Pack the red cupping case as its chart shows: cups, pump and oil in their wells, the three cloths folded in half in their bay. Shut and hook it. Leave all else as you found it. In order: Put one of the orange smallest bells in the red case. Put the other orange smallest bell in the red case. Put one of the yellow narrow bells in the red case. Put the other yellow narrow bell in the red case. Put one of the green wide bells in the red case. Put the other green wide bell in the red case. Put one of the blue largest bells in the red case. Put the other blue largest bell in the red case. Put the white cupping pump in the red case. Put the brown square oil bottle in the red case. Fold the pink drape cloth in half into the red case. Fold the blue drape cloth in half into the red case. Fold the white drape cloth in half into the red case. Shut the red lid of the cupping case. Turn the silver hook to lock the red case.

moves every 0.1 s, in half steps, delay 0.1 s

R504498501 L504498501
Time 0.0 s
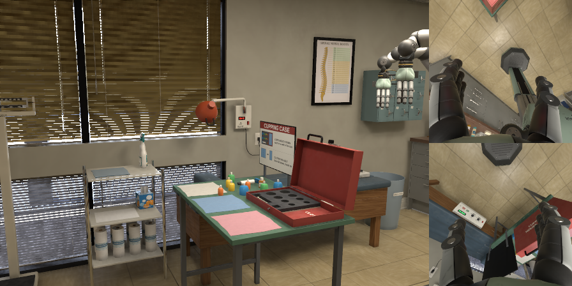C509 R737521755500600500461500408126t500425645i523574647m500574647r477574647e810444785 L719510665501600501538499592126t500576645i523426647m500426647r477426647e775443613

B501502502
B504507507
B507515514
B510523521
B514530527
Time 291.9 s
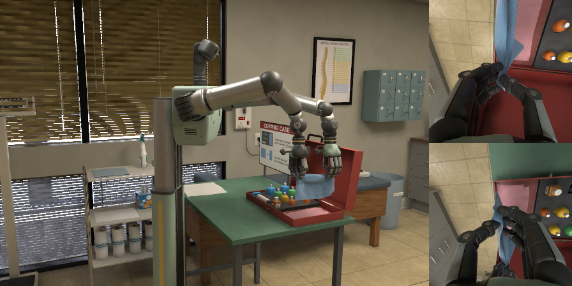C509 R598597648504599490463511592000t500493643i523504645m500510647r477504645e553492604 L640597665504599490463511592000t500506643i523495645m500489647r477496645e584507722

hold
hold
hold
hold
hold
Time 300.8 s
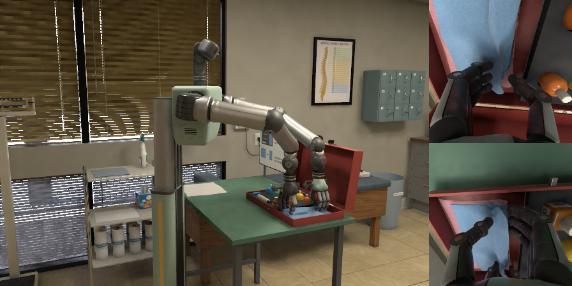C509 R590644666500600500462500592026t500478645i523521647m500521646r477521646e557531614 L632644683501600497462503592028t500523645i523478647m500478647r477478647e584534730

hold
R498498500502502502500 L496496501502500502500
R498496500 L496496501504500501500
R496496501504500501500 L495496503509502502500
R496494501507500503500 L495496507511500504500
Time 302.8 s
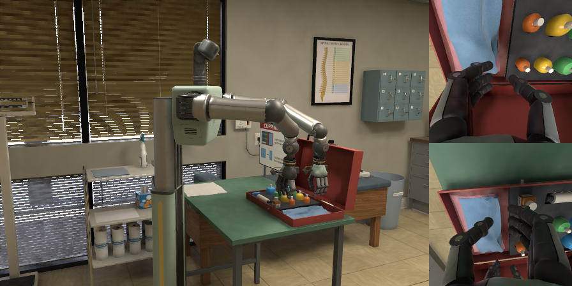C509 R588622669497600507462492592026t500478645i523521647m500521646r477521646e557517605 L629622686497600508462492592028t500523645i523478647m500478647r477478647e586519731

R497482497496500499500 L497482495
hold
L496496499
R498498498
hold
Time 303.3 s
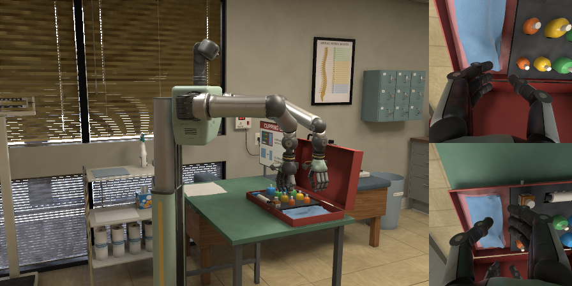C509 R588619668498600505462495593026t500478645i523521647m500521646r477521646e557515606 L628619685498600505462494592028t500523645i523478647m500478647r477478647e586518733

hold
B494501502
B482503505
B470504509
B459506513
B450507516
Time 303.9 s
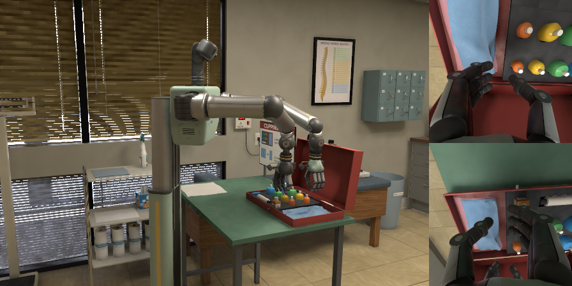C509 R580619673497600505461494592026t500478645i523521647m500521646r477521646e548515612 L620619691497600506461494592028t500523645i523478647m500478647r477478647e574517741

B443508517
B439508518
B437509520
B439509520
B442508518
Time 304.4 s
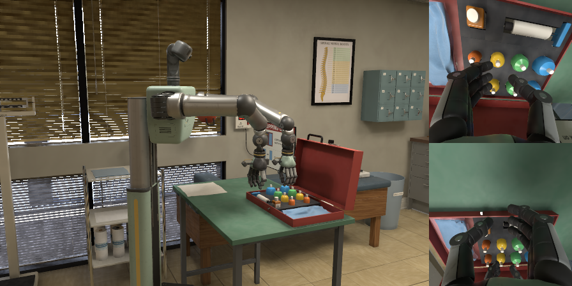C509 R549619693497600505454495589026t500478645i523521647m500521646r477521646e522515630 L588619714497600505454494589028t500523645i523478647m500478647r477478647e538518759

B446507516
B455506514
B465505511
L503502497500500500500 B477503508
L503502497 B489502504
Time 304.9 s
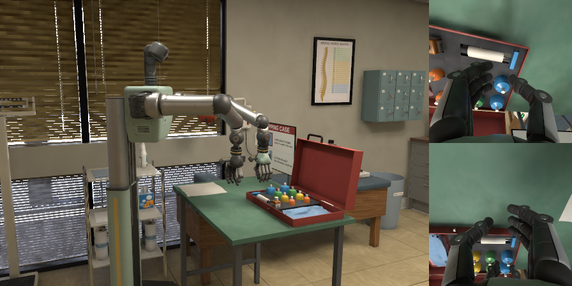C509 R524619706497600504450495586026t500478645i523521647m500521646r477521646e503515641 L562619729497600505449495586028t500523645i523478647m500478647r477478647e513518770

B495504505
B491512512
B482523523
B473533534
B466540542
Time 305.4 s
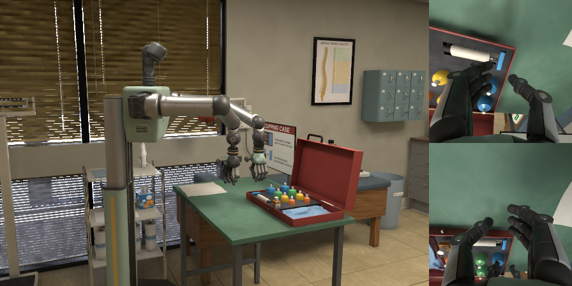C509 R520620718496600505445494583026t500478645i523521647m500521646r477521646e500515657 L557620743496600506445493583028t500523645i523478647m500478647r477478647e502517788

B462545548
B461545549
B462543547
B466539543
B473533536
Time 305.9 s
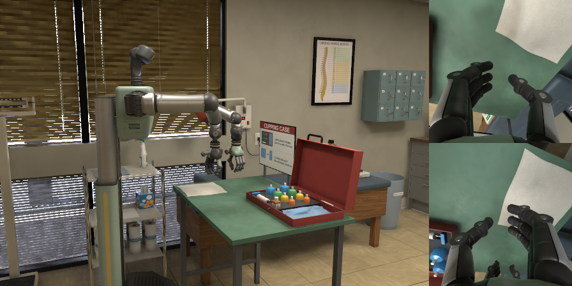C509 R497619762496600503432495573026t500478645i523521647m500521646r477521646e491515693 L529619792496600504432495573028t500523645i523478647m500478647r477478647e473518821

B480525527
B488515516
hold
hold
hold
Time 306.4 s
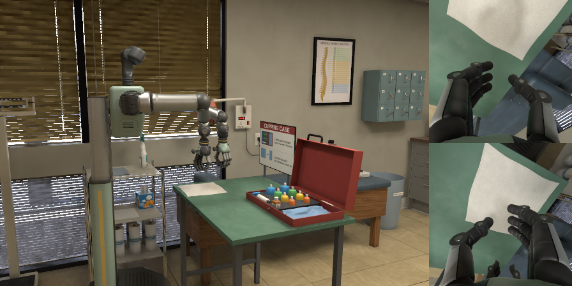C509 R484619782496600503426495567026t500478645i523521647m500521646r477521646e483515712 L513619815496600503426495567028t500523645i523478647m500478647r477478647e455518838

hold
hold
hold
hold
hold
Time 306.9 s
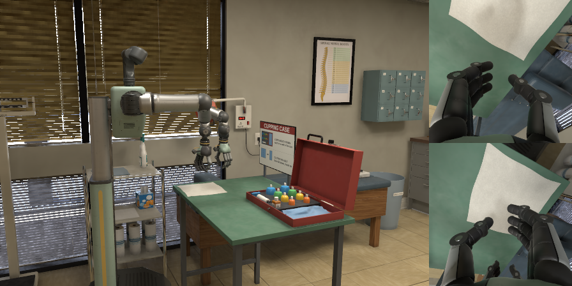C509 R484619782496600503426495567026t500478645i523521647m500521646r477521646e483515712 L513619814496600504426495567028t500523645i523478647m500478647r477478647e455518839

hold
hold
R491502498500504500500t500497500i500503500m500503500r500503500 L495500495500504500500t500503500i500497500m500497500r500497500
R482504500500508500500t500493500i500506500m500506500r500507500 L490504490500508500500t500507500i500494500m500494500r500494500
R473508500500514498500t500490500i500509500m500510500r500510500 L486508483500512498500t500510500i500490500m500491500r500491500
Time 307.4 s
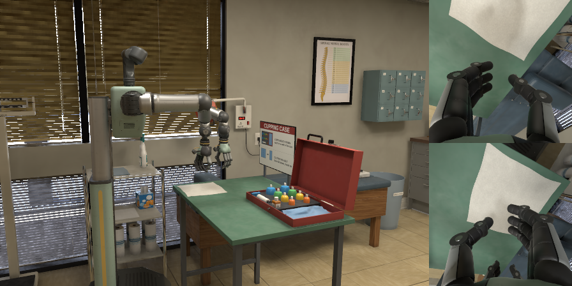C509 R483620781496600503428495569028t500476645i523522647m500522646r477522646e483516712 L513619813496600504428494569030t500525645i523477647m500477647r477477647e455518839

R469512499500518498500t500489500i500511500m500511500r500511500 L483512477498518498500t500511500i500489500m500489500r500489500
R463516500500522498500t500488500i500512500m500512500r500511500 L480514472498522498500t500512500i500488500m500488500r500488500
R457518499498524498500t500490500i500510500m500509500r500509500 L478518466498526498500
R453520498498526500500m500506500 L476520464498528498500
R453522500500526500500 L476522464500528498500
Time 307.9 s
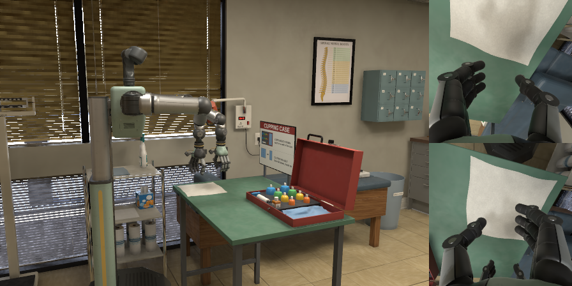C509 R474624782498600503442496582057t500462645i523537647m500537647r477537647e483522713 L509624806498600503443497582059t500539645i523462647m500462647r477462647e454519840

R455524500500526498500 L476522466500526498500
R459524501500522498500 L477524470498522500500
R467524499500518498500 L482524475498516500500
R475522499498512500500 L486522483500512498500
R484520499500506500500 L491520488
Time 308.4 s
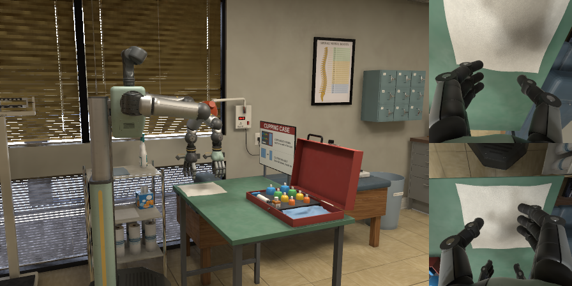C509 R463631782499600503461497592061t500460645i523539647m500539647r477538647e481529716 L504631798499600502461498592061t500540645i523461647m500461647r477461647e455523838

R490518500500502500500 L495518495
R493512497 L496510499
hold
R500498498
hold
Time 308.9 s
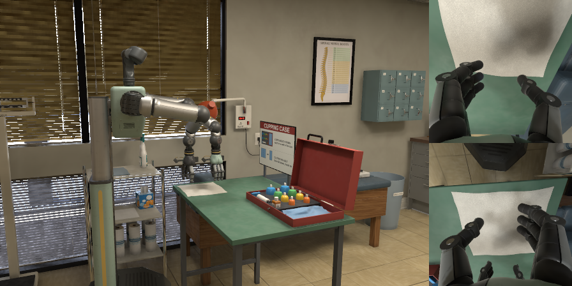C509 R462634782499600502462498593061t500460645i523539647m500539647r477538647e481531717 L503634798500600502462498593061t500540645i523461647m500461647r477461647e455524837

hold
hold
R500498500
L498498500
R498498500
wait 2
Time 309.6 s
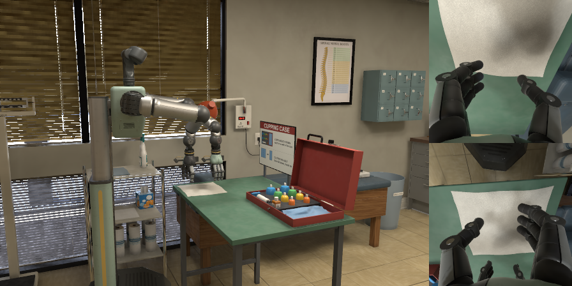C509 R462634782499600502462497593061t500460645i523539647m500539647r477538647e481531717 L503634798500600502462498593061t500540645i523461647m500461647r477461647e455524838

hold
R498508500 L498508500
R497520503 L497518503500500502500
R495530505e494516510 L497526505
R495534507502500500500e494514510 L497530507
R497534505 L497532505
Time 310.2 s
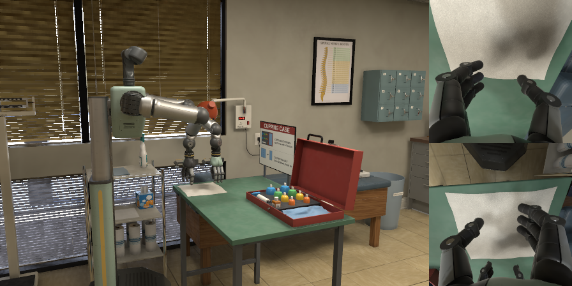C509 R461640783499600503462497593061t500460645i523539647m500539647r477538647e480534719 L503640799499600502462498592061t500540645i523461647m500461647r477461647e455528836

R497530503 L496530501500502500500
R498528498 L498524498
R500524498 L497522497
R500518498 L498516498e505508485
R498512498 L498512500
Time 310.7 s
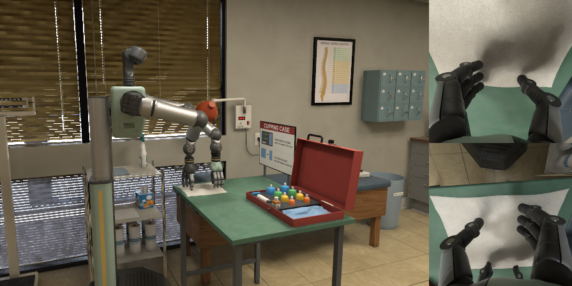C509 R461648784499600503462497593061t500460645i523539647m500539647r477538647e478539720 L502647799498600502463497593061t500540645i523461647m500461647r477461647e455532834

R498508498 L500506498
R498506498 L498506498
R498506498 L498506498
R498504498 L496506499
hold
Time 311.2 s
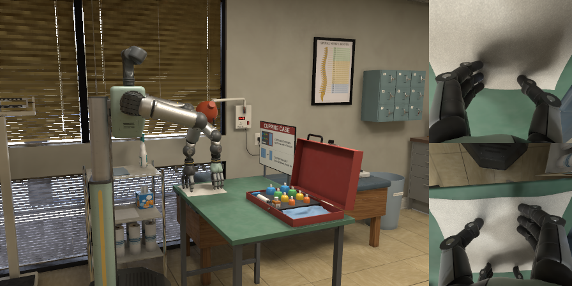C509 R461650784499600503462497593062t500460645i523539647m500539647r477538647e478540720 L503648799499600502463498593061t500540645i523462647m500461647r477462646e455533834

hold
R498502502t500504500i500496500m500497500r500497500 L497506503t500496500i500503500m500503500r500503500
R497502505t500507500i500493500m500493500r500493500 L495506505t500493500i500507500m500507500r500507500
R495502507t500511500i500490500m500490500r500490500 L493506508t500490500i500510500m500510500r500510500
R496502509t500512500i500488500m500488500r500488500 L492504510t500488500i500512500m500512500r500512500
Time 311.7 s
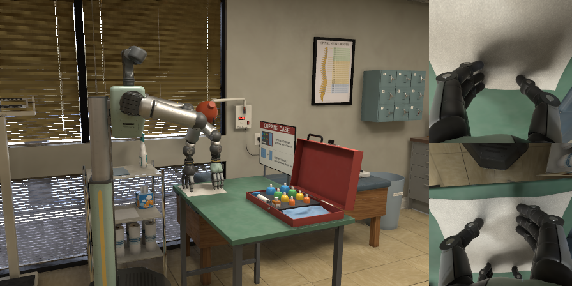C509 R461650784500600502462498593057t500460645i523536647m500535647r477535647e477540721 L503648799499600501463499593055t500536645i523463647m500464647r477463646e455533834

R494502510t500512500i500488500m500488500r500488500 L491504514t500488500i500512500m500512500r500512500
R492504510t500512500i500495500m500495500r500495500 L491504516t500495500i500512500m500511500r500512500
R492504510t500513500i500495500m500495500r500495500 L491504516t500495500i500506500m500505500r500501500
R492504510t500504499i500498500m500499500r500499500 L491506514t500497500i500505500m500504500
R492504512t500508498i500495499m500496499r500496499 L492506512t500497499i500501499m500501499r500504499
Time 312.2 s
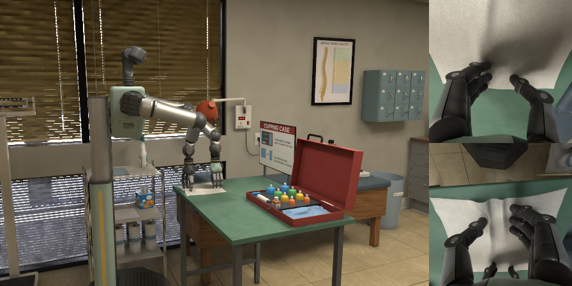C509 R461649786500600502462498593037t500468646i523524647m500522647r477522647e476540723 L502648801500600501463499593030t500525645i523476647m500477647r477467647e454533836

R492504512t500512496i500493498m500494498r500494498 L492504512t500495498i500502499m500503499r500508499
R492504510t500513497m500493499r500494499 L491504514t500499500i500501500m500501500r500501500
R493502508r500495499 L491504514t500497500i500502500m500502500r500503500
Rt500508499i500497500m500496500r500496500 Lt500494498i500504499m500504499r500506499
Rt500506499i500496500m500497500r500496500 Lt500491498i500505499m500505499r500510499
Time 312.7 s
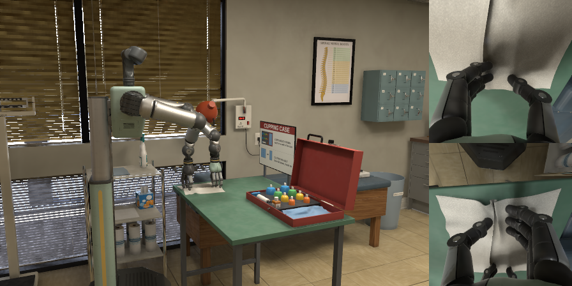C509 R460650788499600503462497593019t500478643i523517645m500515645r477515645e476541725 L501648803500600501463499593022t500520644i523479646m500480646r477463647e453532838

Rm500497500 Lt500492498
Rt500502500m500498500 Li500503500r500510499
Rt500499501i500499501 Lt500496499i500503500m500503500r500510499
Rr500500501 Lt500499500m500502500
Rt500497502i500500501m500500501 Lt500501501i500501500m500501500r500507500
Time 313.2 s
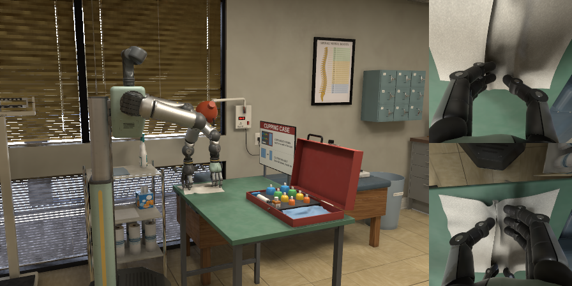C509 R460650788499600503462497593015t500481643i523514646m500513645r477513645e476541724 L501648803500600501463499593010t500513642i523484646m500485645r477468646e454532838

Lt500503502
Lt500504502i500499501m500499501r500505500
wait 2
Lt500502501
hold
Lm500499500
Lt500501500
L495502503i500499500
R500496498 L497494503t500501500
R500490498 L497486503r500504500
R498490498 L498486500
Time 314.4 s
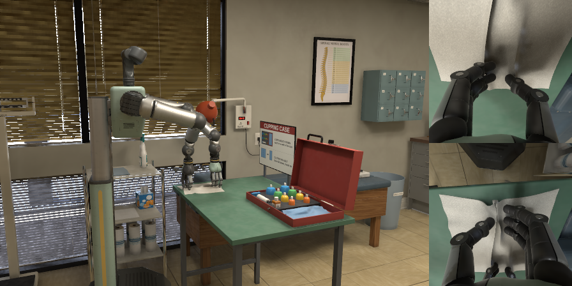C509 R460649788499600503462497593016t500480644i523514646m500513646r477513646e476540724 L501648804499600502463498593016t500518644i523483646m500484646r477471646e454531838

R498494498t500500501i500505500m500505500r500506500
Rt500498500i500507500m500508500r500508500
hold
Rt500499500i500503500m500503500r500503500 Lt500501500
R500498498498502498500t500497500i500504500m500504500r500504500 L498498492498498498500t500503500i500498500m500498500r500501500
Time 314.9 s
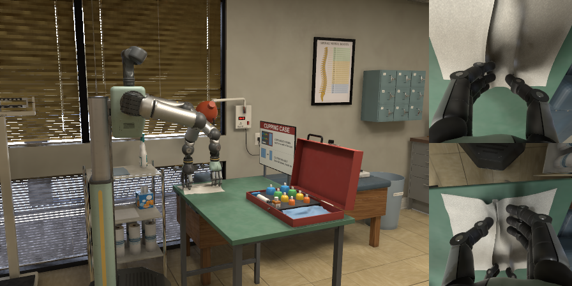C509 R460648788499600503462497593024t500478645i523520646m500519646r477519646e476540724 L501647804499600502463498593016t500518644i523482646m500484646r477472646e454531838

R499498496496502499500t500494500i500507500m500507500r500507500 L499498488495498497500t500506500i500495500m500494500r500502500
R499500496t500492500i500509500m500509500r500509500 L500498490t500508500i500493500m500491500
Rt500493500 Lt500507500i500494500
Lr500501500
hold
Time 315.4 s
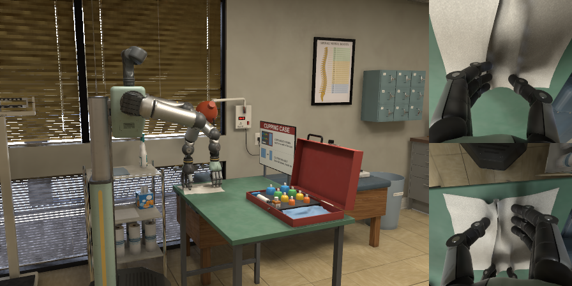C509 R460648788500600501463499593040t500471645i523528646m500528646r477528646e476540725 L501647802500600500462500593031t500525645i523476646m500476646r477474646e453531839

L498502498
L498506498
R498502498 L498508500
R498504498 L498506500
R498506498 L498506498
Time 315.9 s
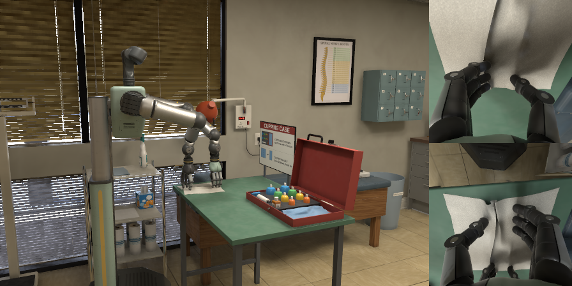C509 R460649788500600501463499593043t500469645i523530646m500530646r477529646e476540725 L501648802500600500462500593035t500527645i523475647m500475646r477474646e453532839

R500506498 L498506498
Lm500500501
hold
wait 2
R499502496t500503500i500497500m500497500r500497500 L498502498t500497500i500503500m500503500r500503500
R501502494t500506500i500494500m500493500r500494500 L499502496t500496500i500504500m500505500r500505500
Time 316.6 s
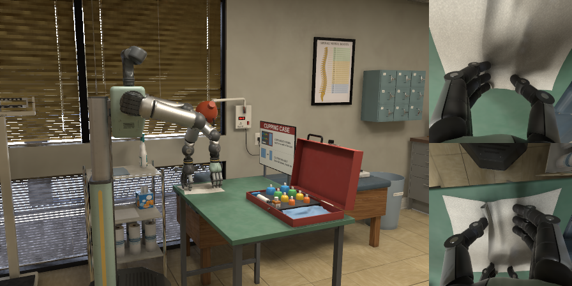C509 R460650788500600501463499593043t500469645i523530646m500530646r477530646e475541725 L501648802500600499462501593035t500527645i523475646m500475647r477474646e453533838

R502502491t500510500i500490500m500490500r500490500 L499502494t500496500i500504500m500505500
R502502489t500505500i500496500m500496500r500496500 L499502494t500496500i500504500m500505500r500505500
R502502489t500507498i500497499m500497499r500497499 L499502496t500496500i500504500m500505500r500505500
R502502491t500514496i500494498m500494498r500494498 L499502496t500496500i500504500m500504500r500505500
R502502491t500517495i500491498m500491498r500491498 L499502496t500500501i500499500m500499500r500501500
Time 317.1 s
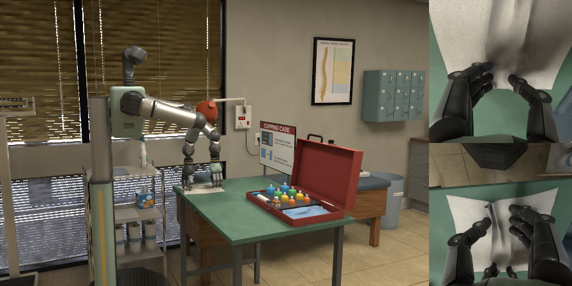C509 R460650786500600501463499593031t500475644i523523646m500523646r477523646e476541724 L502648800500600499462501593024t500522645i523481646m500480646r477480647e454533837

R500502492 L499502496t500494498i500502499m500503499r500503499
R501500494t500510497i500494499m500492499r500494499 Lt500488496i500506499m500506499r500506498
Rt500506498i500495499m500493499r500495499 Lt500484494i500507498m500508498r500508498
Rt500503500i500496500r500497500
Rt500499502i500498501m500498500 Lt500494498i500504499m500505499
